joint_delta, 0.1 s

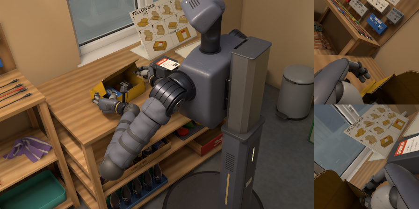R joints 24 18 -61 112 -50 -91 157, 551 -80 112, 94 28 -18, 28 -96 0, 0, tips 14 39 124, 18 53 126, 6 53 124, -10 43 56, -22 42 51. L joints 18 47 -55 126 -37 -63 165, 532 151 109, 78 -60 -18, -61 -79 0, 51, tips 15 -14 124, 24 -80 125, 7 -79 125, -10 -40 66, -21 -39 60. Torso joints 601. Base. Camera -571 940 1064, 55 -57 -62, -75 -66 -6

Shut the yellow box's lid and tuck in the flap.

R501500499496504503499500t499517494i501484493m500498499r500500500l500500500 L461596566511560646501499t500500500m499500500r500500500l500500500 B500500500
